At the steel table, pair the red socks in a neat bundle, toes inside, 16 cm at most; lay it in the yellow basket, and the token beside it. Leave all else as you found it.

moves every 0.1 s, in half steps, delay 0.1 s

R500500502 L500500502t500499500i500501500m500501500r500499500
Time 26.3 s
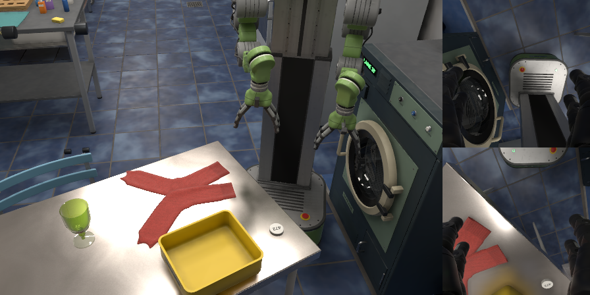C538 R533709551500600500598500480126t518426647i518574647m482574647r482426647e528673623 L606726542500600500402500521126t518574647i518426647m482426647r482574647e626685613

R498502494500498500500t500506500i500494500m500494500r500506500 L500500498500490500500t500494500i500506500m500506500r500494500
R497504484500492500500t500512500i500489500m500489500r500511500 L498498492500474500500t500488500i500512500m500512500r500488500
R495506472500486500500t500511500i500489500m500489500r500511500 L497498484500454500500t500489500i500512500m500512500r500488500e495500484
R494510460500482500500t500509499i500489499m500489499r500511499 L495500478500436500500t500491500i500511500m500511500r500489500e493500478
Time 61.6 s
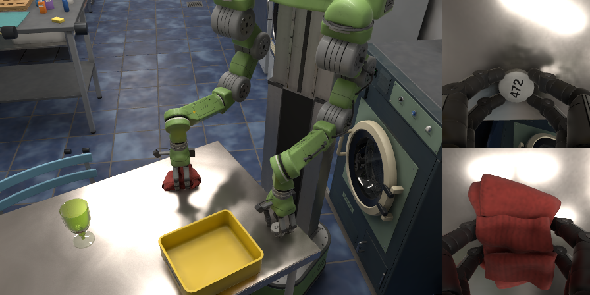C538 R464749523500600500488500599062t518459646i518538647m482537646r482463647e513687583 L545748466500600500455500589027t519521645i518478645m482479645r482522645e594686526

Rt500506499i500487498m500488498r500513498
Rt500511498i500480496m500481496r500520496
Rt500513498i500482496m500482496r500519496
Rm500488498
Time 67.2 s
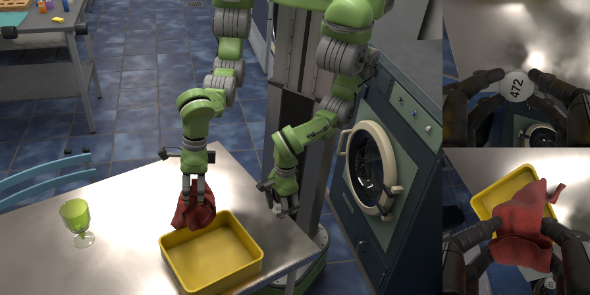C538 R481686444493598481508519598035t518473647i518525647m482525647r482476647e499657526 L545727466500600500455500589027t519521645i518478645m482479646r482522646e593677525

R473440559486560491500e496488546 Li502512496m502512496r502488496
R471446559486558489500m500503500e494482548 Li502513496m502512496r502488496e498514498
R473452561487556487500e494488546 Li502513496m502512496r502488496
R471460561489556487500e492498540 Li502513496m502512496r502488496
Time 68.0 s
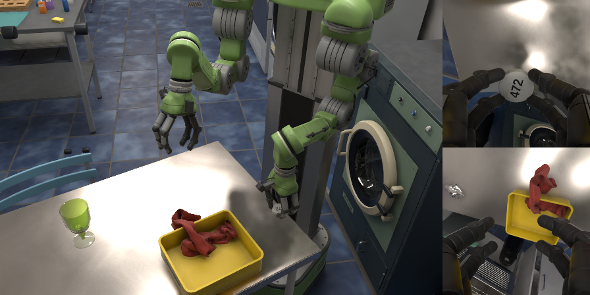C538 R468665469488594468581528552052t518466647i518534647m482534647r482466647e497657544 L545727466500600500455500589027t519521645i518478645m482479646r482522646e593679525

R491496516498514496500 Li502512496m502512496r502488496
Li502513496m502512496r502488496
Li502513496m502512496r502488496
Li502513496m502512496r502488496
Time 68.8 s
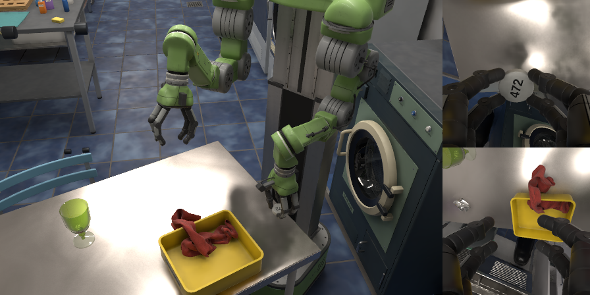C538 R467665472488594468586526544052t518466647i518534647m482534647r482466647e496657545 L545727466500600500455500589027t519521645i518478645m482479646r482522646e593679525

Li502513496m502512496r502488496
Li502513496m502512496r502488496
R500506504502502500500t500504500i500495500m500496500r500505500 L500502502i502512496m502512496r502488496
R500522510506502498500t500510500i500490500m500490500r500511500 L500510502i502512496m502512496r502488496
R497544514512500495500t500503499i500496499m500496499r500504499 L502518502i502512496m502512496r502488496
R495570516518500493500t500501500i500499500m500499500r500501500 L502530502i502513496m502512496r502488496
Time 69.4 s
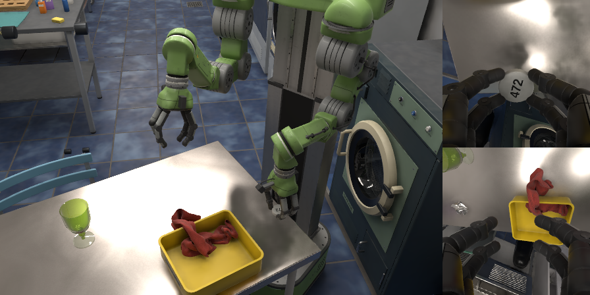C538 R466670473489596473587523545039t518473646i518528647m482528646r482473647e496658546 L545730466500600500455500589027t519521645i518478645m482479646r482522646e593680525

R493588518520500491500t500503500i500496500m500497500r500504500 L500538502i502513496m502512496r502488496
R491598522520500491500t500503500i500495499r500505499 L500540502i502513496m502512496r502488496
R491598524520500493500t500501500i500499500m500499500r500501500 L500540502i502513496m502512496r502488496
R493594524518500493500t500503500i500497500m500497500r500502500e500532510 L502538502i502512496m502512496r502488496e502508502
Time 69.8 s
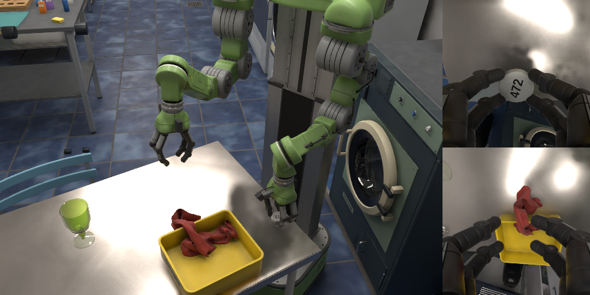C538 R465691478495599488588510547035t518474646i518525646m482526646r482476646e496665547 L545738466500600500455500589027t519521645i518478645m482479646r482522646e593684525

R495588524514500495500t500504499i500495499m500494499r500506499 L502536502t499493498i502512496m502512496r502488496
R495584524512500495500t500500501i500499500m500499500r500501500e501526514 L502534502i502512496m502512496r502488496
R495574522510500496500t500501500i500498500m500498500r500502500e503516514 L500530502i502513496m502512496r502488496
R497556518506500498500t500505499i500493498m500493498r500507498e503510514 L500522502i502512496m502512496r502488496
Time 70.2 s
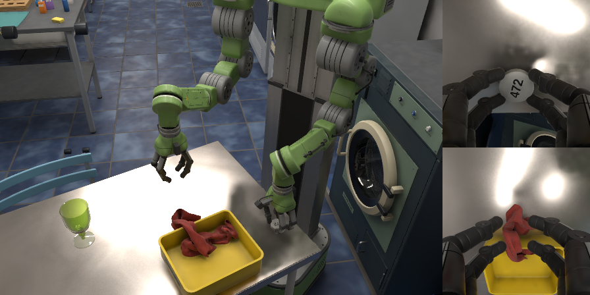C538 R463710483500600498588501548031t518475647i518523646m482523646r482478646e496670550 L545746466500600500455500589027t518522645i518478645m482479646r482522646e594686526

R499534512504500498500t500501500i500499500m500499500r500501500 L502514502t500495499i501507498m501507498r501493498
R500514506i500502501m500501501r500498501 Lt500499500i500501500m500501500r500499500e498508498
Rt500498501 Lt500501500i500499500m500499500r500501500
R500498502 Lt500501500i500498500m500499500r500501500
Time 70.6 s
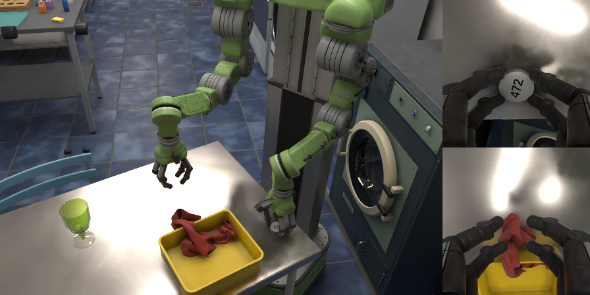C538 R463715484501600500588499548029t518477647i518522646m482522647r482478647e496672551 L545748466500600500455500589029t519523646i518477646m482477646r482523646e594687526

Ri500501500m500501500 Lt500502500i500498500m500498500r500502500
Rr500499500 Lt500502500i500498500m500498500r500502500
Lt500508500i500492500m500491500r500508500
Lt500508500r500508500
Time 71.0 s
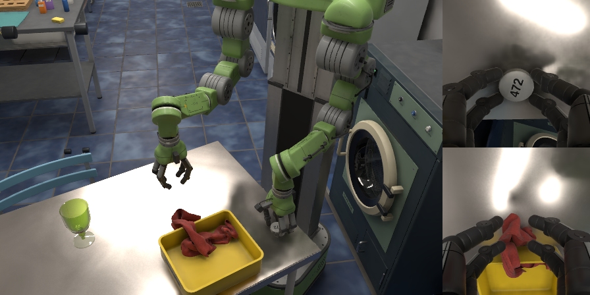C538 R463715484500600500588500548030t518477647i518523646m482523647r482477647e496672551 L545748466500600500455500589036t519526646i518474646m482474646r482526646e594687526

hold
Li500497500
L500492500t500503501i500496501m500497501r500503501
L500474502
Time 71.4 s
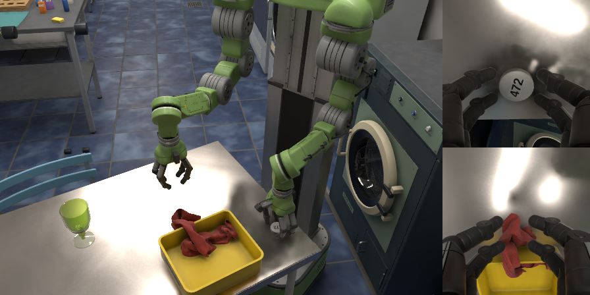C538 R463715484500600500588500548030t518477647i518523646m482523647r482477647e496672551 L545747466500600500455500589049t519533646i518467646m482467646r482533646e594687526

L500452502t500502500r500502500
L500434502m500499500
L494424500500494500500r500501500
L476422493500478500500
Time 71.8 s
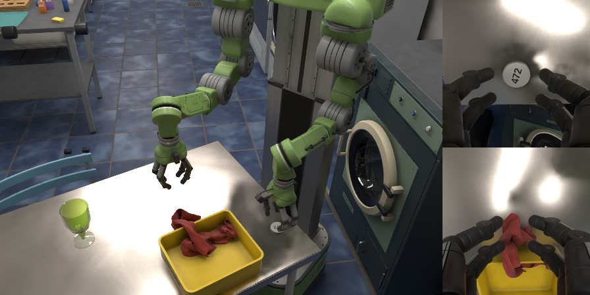C538 R463715484500600500588500548030t518477647i518523646m482523647r482477647e496672551 L545734466500600499453500588053t519535646i518465647m482465647r482534646e593682525

L455430486502462500500
L435448481502450500500
L423462476500442500500
L419470474500438500500
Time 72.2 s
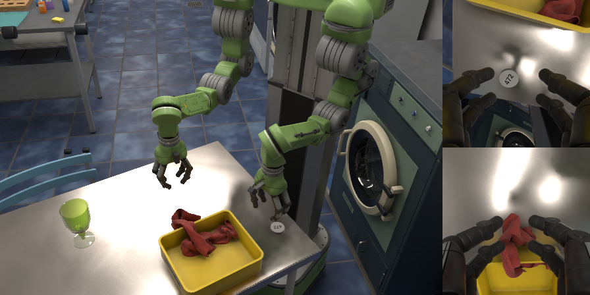C538 R463715484500600500588500548030t518477647i518523646m482523647r482477647e496672551 L531722461500600500425500566054t519535646i518465647m482465647r482535647e584680514

L417478472500436500500
L415484470500438500500e432490445
L413488468498438502500e430484449
L411490466498438502500
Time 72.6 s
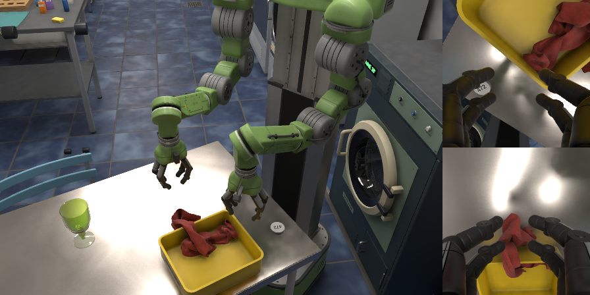C538 R463715484500600500588500548030t518477647i518523646m482523647r482477647e496671551 L512718454501600500403501524054t519535646i518465647m482465647r482535647e569677502

L412492462498438502500
L410494460498438502500
L416496460498442502500
L425496467498448502500
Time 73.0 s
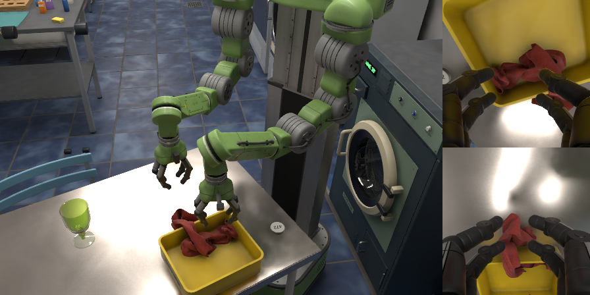C538 R463715484500600500588500548030t518477647i518523646m482523647r482477647e496671551 L493717446501600500403501477054t519535646i518465647m482465647r482535647e551675490

L439498473498458504500
L461500482498472504500
L480500489498484502500
hold
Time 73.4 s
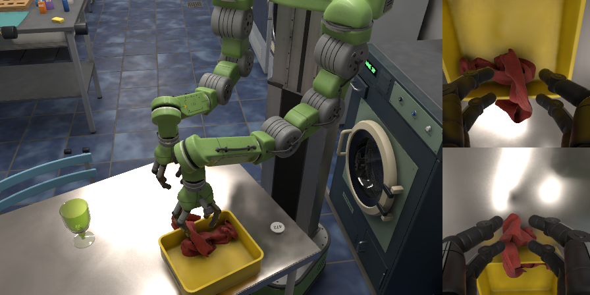C538 R463715484500600500588500548030t518477647i518523646m482523647r482477647e496671551 L483717441501600500411501455054t519535646i518465647m482465647r482535647e543673485

L502500500500500502500
hold
hold
hold
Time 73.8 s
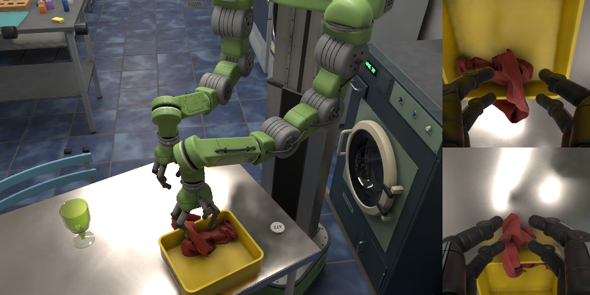C538 R463715484500600500588500548030t518477647i518523646m482523647r482477647e496671551 L483717441500600500411500455054t519535646i518465647m482465647r482535647e543674485

hold
R502500500
L502498500
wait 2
R489502516 L508512498514500509500t500499500i500501500m500501500r500499500
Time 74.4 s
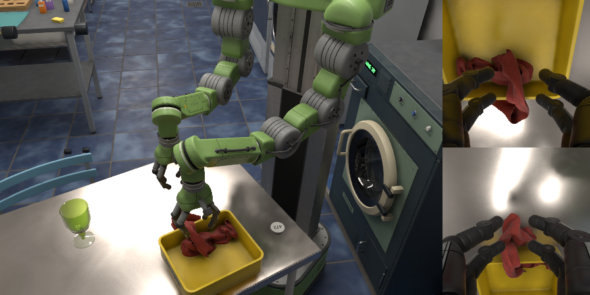C538 R463715484500600500588500548030t518477647i518523646m482523647r482477647e496672551 L483717441500600500411500455054t519535646i518465647m482465647r482535647e543674485

R474506533 L514528497531500517500t500497500i500506499m500506499r500494499
R458510552 L520542495543500522500t500499500i500501500m500501500r500499500
R447514564 L520548497547500526500
R439514571 L516548501539500522500
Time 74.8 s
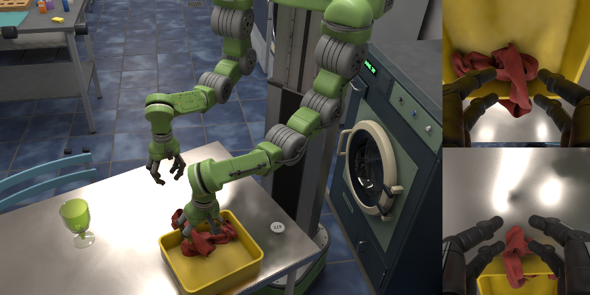C538 R454717494501600500588500548030t518477647i518523646m482523647r482477647e495673557 L485726440485595529411499455050t519533646i518467647m482468647r482533647e548678478

R436516575 L510544504527500515500
R436516577 L502540510516500511500m500499500
R436518577 L497536514510500506500
R439516571 L495530518506498504500
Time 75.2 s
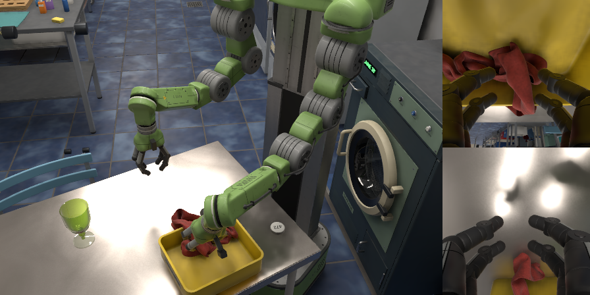C538 R440721511501600500588499548030t518477647i518523646m482523647r482477647e493675563 L486735442477588543411499455051t519534646i518467647m482466647r482534647e550681475

R447514564 L491522518
R462510548 L493514514
R477506531 L496508508500500500500t500498500i500503500m500503500r500497500
R489502516 Lt500495500i500505500m500505500r500495500
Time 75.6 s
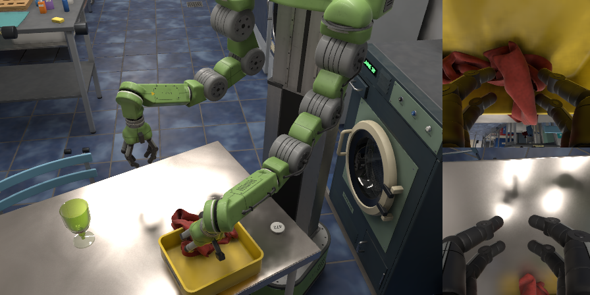C538 R430724521501600500588499548030t518477647i518523646m482523647r482477647e491675566 L484739445476587544411499454051t519533646i518467647m482466647r482533647e550683476

L500500502i500505500m500505500r500495500
L502498502t500495500i500505500m500505500r500495500
Lt500495500i500505500m500505500r500495500
Li500505500m500505500r500495500
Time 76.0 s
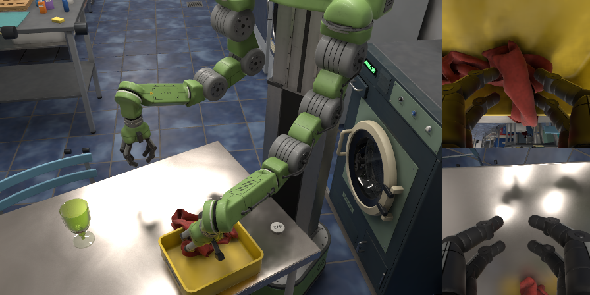C538 R430724522500600500588500548030t518477647i518523646m482523647r482477647e491675566 L484739445476587544411498454038t519527646i518473647m482472647r482527647e550683476

Lt500496500i500505500m500505500r500495500
Lt500496500i500505500m500505500r500495500
Lt500496500i500505500m500505500r500495500
Lt500496500i500505500m500505500r500495500
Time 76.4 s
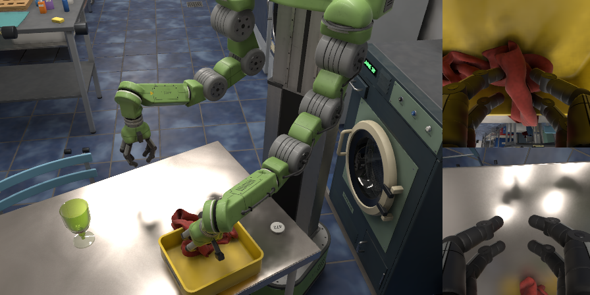C538 R430724522500600500588500548030t518477647i518523646m482523647r482477647e491675566 L484739445476587544411498454027t519522646i518479647m482478647r482522647e550683476

Lt500496500i500505500m500505500r500495500
Lt500496500i500505500m500505500r500495500
Lt500496500i500505500m500505500r500495500
Lt500496500i500505500m500505500r500494500
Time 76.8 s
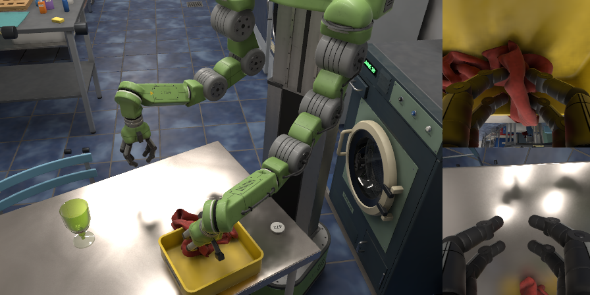C538 R430724522500600500588500548030t518477647i518523646m482523647r482477647e491675566 L484739445476587544411498454017t519517646i518484647m482484647r482516647e550683476

Lt500496500i500505500m500506500r500494500
Lt500496500i500505500m500506500r500494500
Lt500496500i500505500m500506500r500494500
Lt500496500i500506500m500506500r500494500
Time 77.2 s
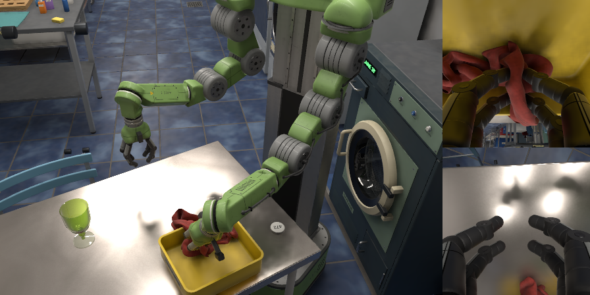C538 R430724522500600500588500548030t518477647i518523646m482523647r482477647e491675566 L484739445476587544411498454007t519513646i518490647m482490647r482509647e550683476

Lt500496501i500506500m500506500r500494500
Lt500495500i500506499m500507499r500493499
Lt500494500i500507500m500508499r500492499
Lt500493499i500508499m500505498r500496498
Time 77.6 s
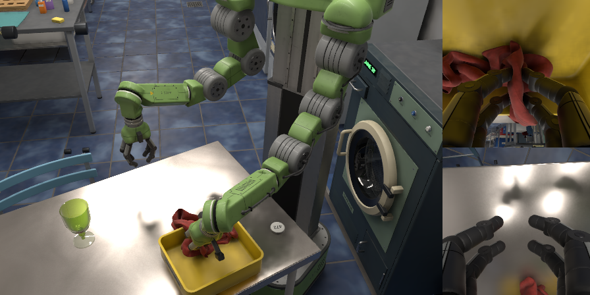C538 R430724522500600500588500548030t518477647i518523646m482523647r482477647e491675566 L484739445476587544411498454002t519510648i518492648m482492649r482508649e550683476

Lt500492497i500511496m500512495r500488495
Lt500480489i500528483m500530483r500470483
Lt500470481i500541470m500542470r500458470
Lt500466478i500544465m500546465r500454465
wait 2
L502496502
L502480502500498498500
L500458502498496494500
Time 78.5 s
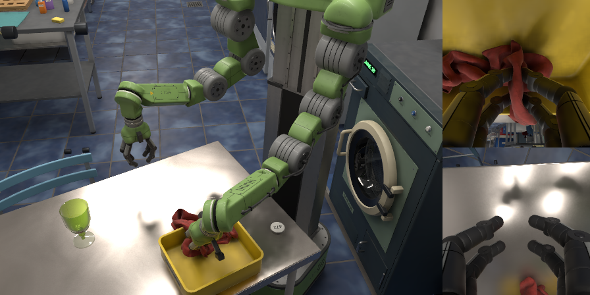C538 R430724522500600500588500548030t518477647i518523646m482523647r482477647e491675566 L484737445476587543411499454000t519509648i518493648m482492648r482507648e550682476

L498438504496494492500
L498424508494492490500
L496414508492488490500
L494414510492484490500
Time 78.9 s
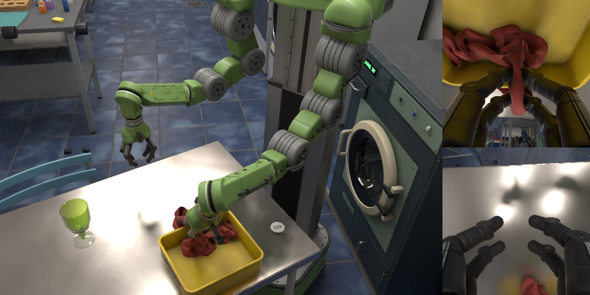C538 R430724522500600500588500548030t518477647i518523646m482523647r482477647e491675566 L483722446480590538415503448000t519509648i518493648m482492648r482507648e549678477

L489412518492480492500
L483410525492476494500
L474410535490474494500
L468416543488472493500
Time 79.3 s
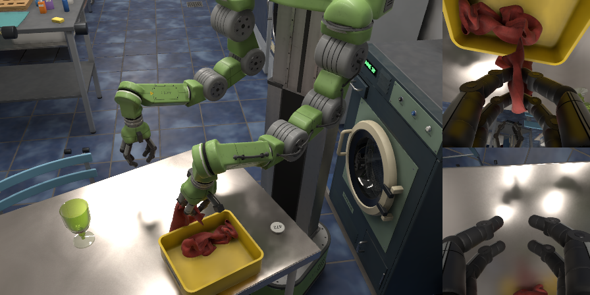C538 R430724522500600500588500548030t518477647i518523646m482523647r482477647e491675566 L479702451479594528426503433000t518509648i518493648m482493648r482507648e546671482

L464420548490468494500
L460422552490466496500
L457426554492466498500
L460430552494468498500
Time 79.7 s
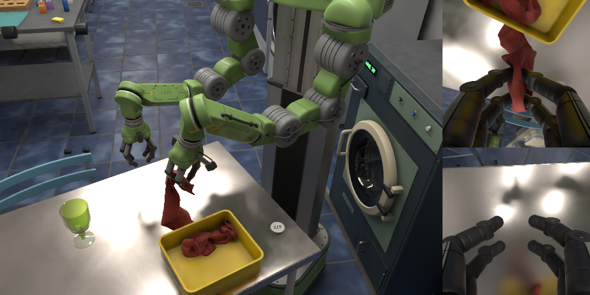C538 R430724522500600500588500548030t518477647i518523646m482523647r482477647e491675566 L469686462477596515445499416000t518509648i518493648m482493648r482507648e541663488

L462436548494470498500
L466444544496470498500i500544466
L466446544498470500500
L466450544498470502500
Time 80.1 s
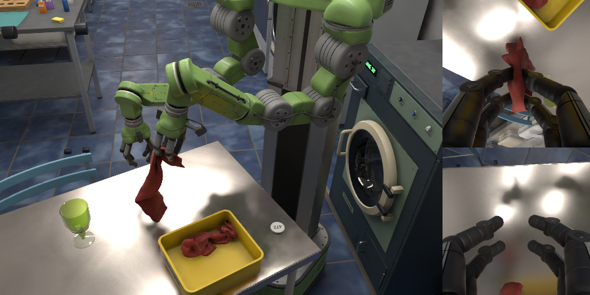C538 R430724522500600500588500548030t518477647i518523646m482523647r482477647e491675566 L461673472476597506466497406000t518509648i518493648m482493648r482507648e535654494

L464454546498468502500
L464456546498468500500
L464456546498468502500
L466460544500468504500
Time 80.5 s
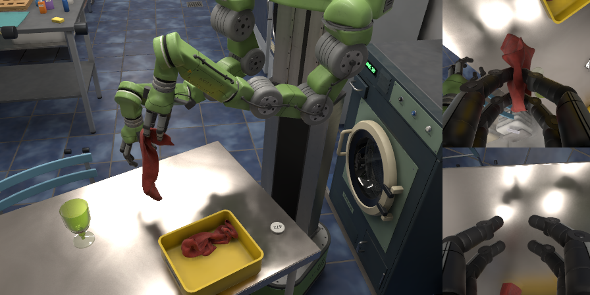C538 R430724522500600500588500548030t518477647i518523646m482523647r482477647e491675566 L452663482475597498490495401000t518509648i518493648m482493648r482507648e528647500

L474470535500476502500
L483482523500484502500
L493490512
hold
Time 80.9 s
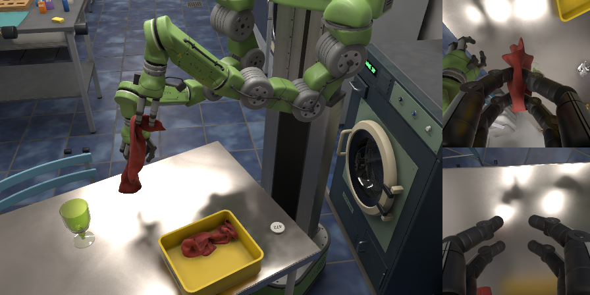C538 R430724522500600500588500548030t518477647i518523646m482523647r482477647e491675566 L447659487475597495503495400000t518509648i518493648m482493648r482507648e524644503

Le520464505
Le520464505
L504498500500498500500
hold
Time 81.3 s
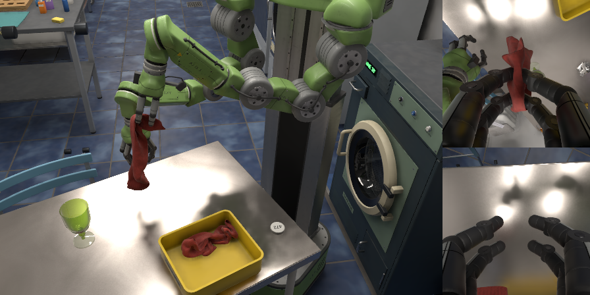C538 R430724522500600500588500548030t518477647i518523646m482523647r482477647e491675566 L447659487475597495504496400000t518509648i518493648m482493648r482507648e524644503

L504498500500500500500
hold
hold
hold
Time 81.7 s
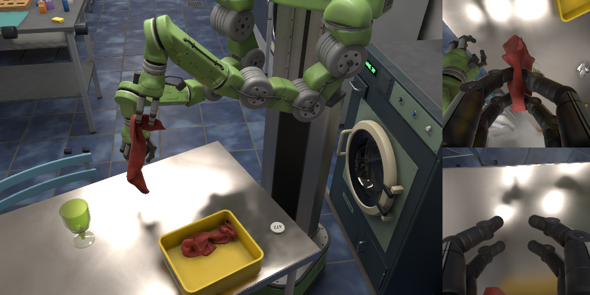C538 R430724522500600500588500548030t518477647i518523646m482523647r482477647e491675566 L447659487475597495504496400000t518509648i518493648m482493648r482507648e524644503

hold
hold
hold
hold
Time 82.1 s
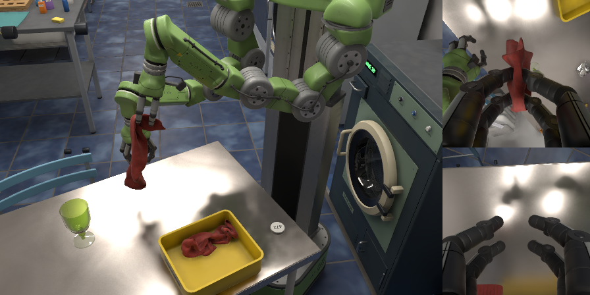C538 R430724522500600500588500548030t518477647i518523646m482523647r482477647e491675566 L447659487475597495504496400000t518509648i518493648m482493648r482507648e524644503

hold
hold
hold
hold
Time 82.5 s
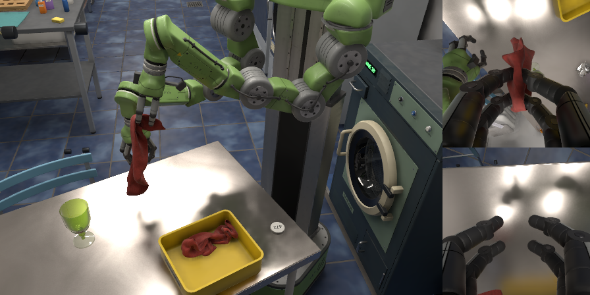C538 R430724522500600500588500548030t518477647i518523646m482523647r482477647e491675566 L447659487475597495504496400000t518509648i518493648m482493648r482507648e524644503

hold
hold
hold
hold
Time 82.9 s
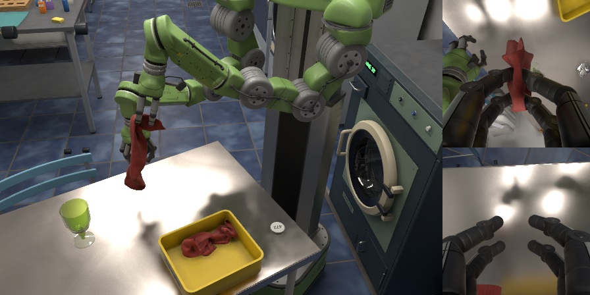C538 R430724522500600500588500548030t518477647i518523646m482523647r482477647e491675566 L447659487475597495504496400000t518509648i518493648m482493648r482507648e524644503

hold
hold
hold
hold
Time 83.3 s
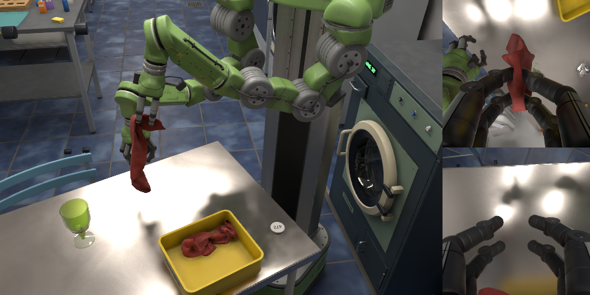C538 R430724522500600500588500548030t518477647i518523646m482523647r482477647e491675566 L447659487475597495504496400000t518509648i518493648m482493648r482507648e524644503

hold
hold
hold
hold
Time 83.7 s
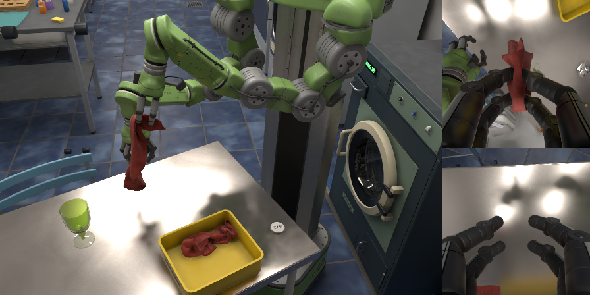C538 R430724522500600500588500548030t518477647i518523646m482523647r482477647e491675566 L447659487475597495504496400000t518509648i518493648m482493648r482507648e524644503

hold
hold
hold
hold
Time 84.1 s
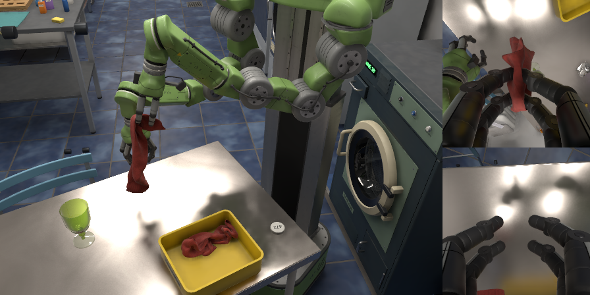C538 R430724522500600500588500548030t518477647i518523646m482523647r482477647e491675566 L447659487475597495504496400000t518509648i518493648m482493648r482507648e524644503

R502498502 L502498502500502500500
R493496512 L498500510496518500500e498496504
R485494523 L491502518492536502500
R480494533 L485504525488552501500
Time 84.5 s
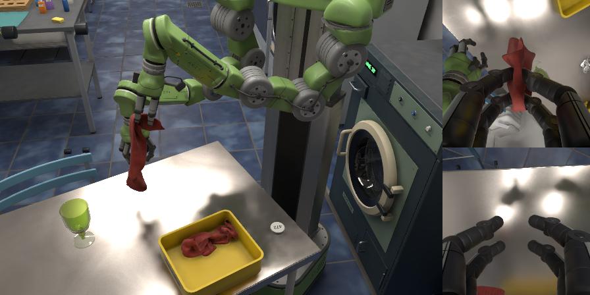C538 R428723524501600500588500548030t518477647i518523646m482523647r482477647e491675567 L446659489474596496490493401000t518509648i518493648m482493648r482507648e524643504

R476494537 L483506529486560501500
R474494539 L481508531486562503500
R474494541 L481514531484562503500
R476492543 L481518531484562503500
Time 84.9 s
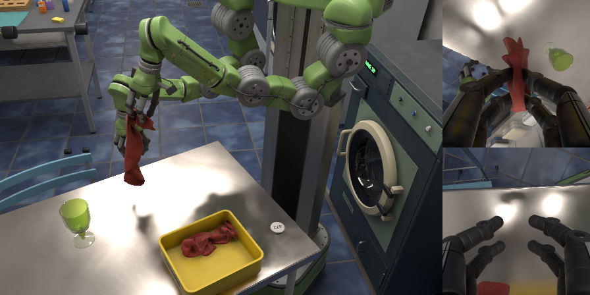C538 R422722533501600500588500548030t518477647i518523646m482523647r482477647e489674569 L441661496471596497446482418000t518509648i518493648m482493648r482507648e522644507

R476492543 L478518533484562503500
R474492543 L478520535482562505500
R474492545 L478522537482562505500
R478494545 L478526535480562505500
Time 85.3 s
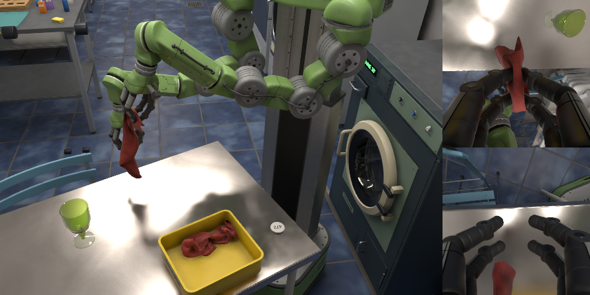C538 R415721543501600500588499548030t518477647i518523646m482523647r482477647e486672571 L435666503468595499416471455000t519509648i518493648m482493648r482507648e521647510

R478494543 L476526535478562505500
R478494543 L478530535478560505500
R482494541 L480534533480558507500
R486494535 L483546527482550505500
